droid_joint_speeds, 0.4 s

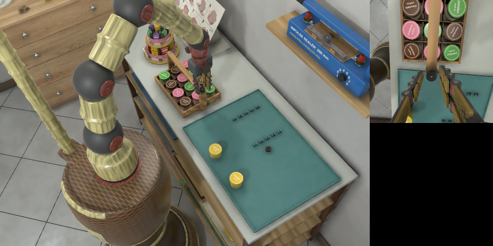R joints 1 11 37 97 0 34 105, 543 -13 982, 0 0 -100, 96 -29 0, 38. Torso joints 312. Base. Camera -272 -652 2199, 42 40 -82, 60 -80 -8

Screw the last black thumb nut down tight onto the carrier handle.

[0.12, -0.09, -0.06, 0.03, 0.00, 0.12, -0.37, 0.67, 0.000, 0.000, 0.000, 0.000]
